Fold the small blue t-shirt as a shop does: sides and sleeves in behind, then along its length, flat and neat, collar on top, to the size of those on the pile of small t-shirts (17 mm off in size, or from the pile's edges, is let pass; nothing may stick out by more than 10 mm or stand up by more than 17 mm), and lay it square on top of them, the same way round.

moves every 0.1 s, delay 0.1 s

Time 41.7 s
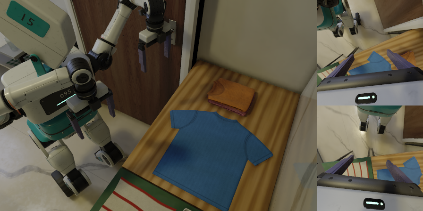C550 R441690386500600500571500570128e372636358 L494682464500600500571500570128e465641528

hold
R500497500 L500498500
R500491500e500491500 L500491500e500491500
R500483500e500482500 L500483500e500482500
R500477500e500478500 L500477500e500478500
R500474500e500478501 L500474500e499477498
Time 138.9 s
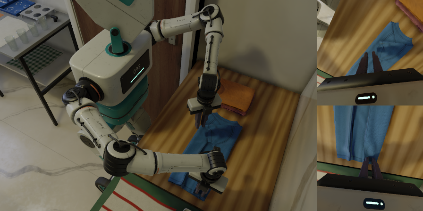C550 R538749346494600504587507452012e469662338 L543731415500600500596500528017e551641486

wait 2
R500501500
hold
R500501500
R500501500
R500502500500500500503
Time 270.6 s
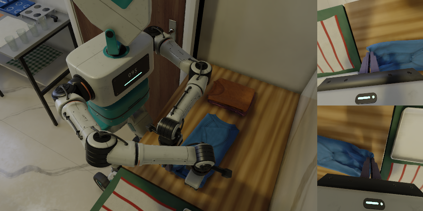C550 R532736351502599512448511415006e457656342 L508736366504600498553500585004e539671436

R503480503 L503481505498500501500
R504480505 L504481505498500502500
R504481506500501499500 L504481506498501502500
R504481506 L505481506498501501500
R504481506501501500500 L505482507498500501500
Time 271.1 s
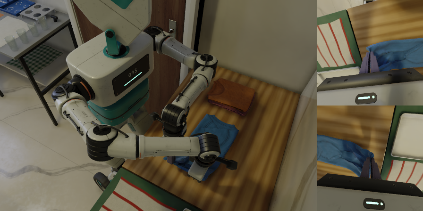C550 R534724353502599513447512416006e458652344 L510724369500600492554506584004e543666440

R505482507 L505483508498500502500
R506482508 L506483509498501502500
R507483509501501499500 L507483509498501501500
R507484509 L507484510498500501500
R507484510 L507485511498500502500
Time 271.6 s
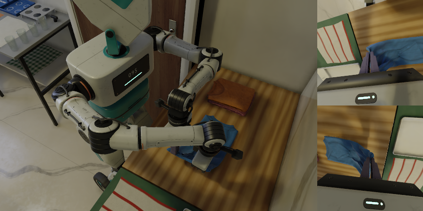C550 R537714357503599514446513417006e460648348 L513714373498599488555511583004e549663446

R508485511501500499500 L508487512
R508487512502501499500 L509487512499501501500
R508488512502501499500 L509488512498501501500
R509489513 L509489513e510495517
R510490514501501499500 L510490515499501501500
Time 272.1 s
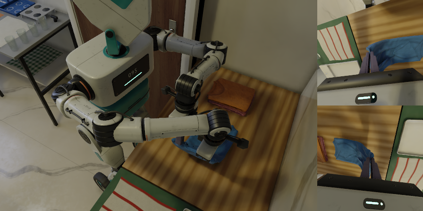C550 R541706363505599516445516418006e463645352 L518707379496599484555515582004e554661454

R510491515502501499500 L511492515499501501500
R511492515502500498500 L511494515499500502500
R511494515502500498500 L510495515
R510495514502501499500 L510496515499501501500
R509497513502501499500 L509497514
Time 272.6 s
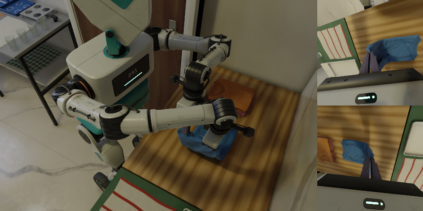C550 R547701372507598519445520419006e468645357 L523702388494598482555519581004e560660463

R508499511502500499500 L508498512
R507500510502500499500 L506499510
R506500508 L506500508499500500500
R505499507501500499500 L505500507
R503500506 L503500505
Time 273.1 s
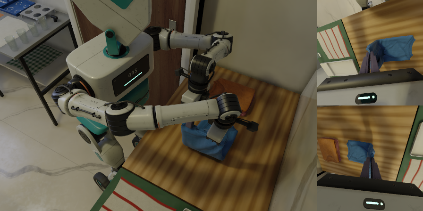C550 R551700377509597522444523420006e471645361 L528701394493598481556520581004e563661471

L501500502
hold
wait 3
L500500500
Le500494503
Le499482508
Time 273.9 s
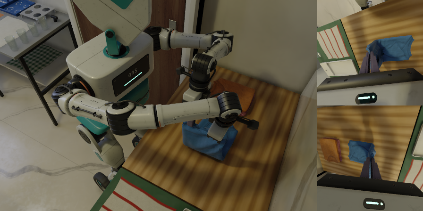C550 R552700379509597523445524420006e472646361 L529701395493598480556520580004e564662472

Le497471512
Le495467513
L500500500500501501500e492465512
Le490466511
Le487466510
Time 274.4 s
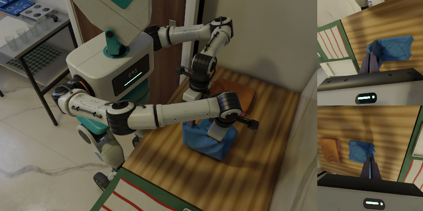C550 R552700379509597523445524420006e472645361 L528702395493598481556520580004e561647477

Le485467508
Le483468506
L500500501e481469504
Le479470503
Le477472502
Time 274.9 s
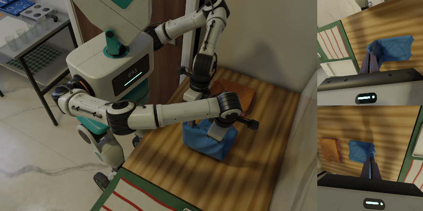C550 R552700379509597523445524420006e472645361 L529702395492598481556520580004e552629481

Le475473500
Le476477499
L501499500
hold
R501500500 L500500500500499500500
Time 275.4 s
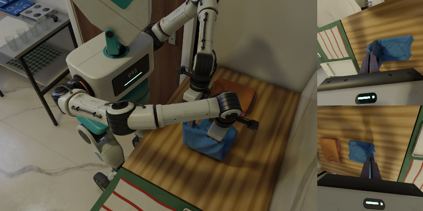C550 R552700379509597523445524420006e472646361 L529701396492598480557520580004e541616481

hold
hold
hold
R502500502501500499500 L502501502499500501500
R504500505 L503501504498500501500e508505508
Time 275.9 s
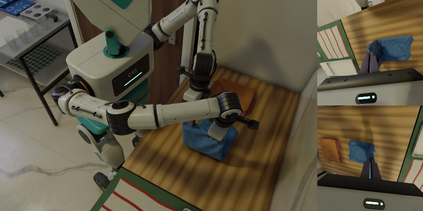C550 R552700379509597523445524420006e472646361 L529701395493598480556520580004e541616481

R506501507502500499500 L505501507498500501500e512508513
R507502509503500498500 L507501509497500502500e513509516
R508502510503500497500 L508501509497500503500e515512519
R509502510503500497500 L508501510497499503500e517515519
R509502511503499498500 L508502510497499502500e513513519
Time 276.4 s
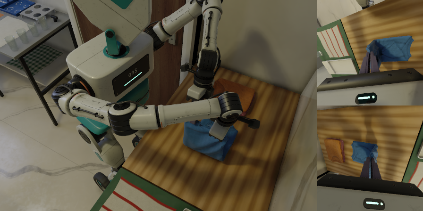C550 R555701382512596526445529421006e473647362 L531702399490597476555525580004e547621488

R509502511504499498500 L508502510497500502500
R508502511504500498500 L508501510497500502500
R508501510503500497500 L508501510497499502500
R508502510503499497500 L508501510497499502500
R508502510503499498500 L507501509497499502500
